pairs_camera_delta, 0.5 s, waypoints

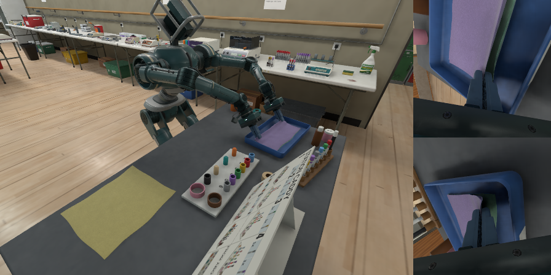R 263 -5 1052, 47 88 7, -58 25 78, 2. L 438 -105 1209, 47 88 6, -57 25 78, 2. Base. Camera 1333, 1 -84 -55

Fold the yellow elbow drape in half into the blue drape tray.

R: position x=+0 y=+0 z=+0 rotation rx=+0.0 ry=+0.3 rz=+0.2 grip=+13 | L: position x=+0 y=-1 z=+0 rotation rx=+0.0 ry=+0.0 rz=-0.1 grip=+12
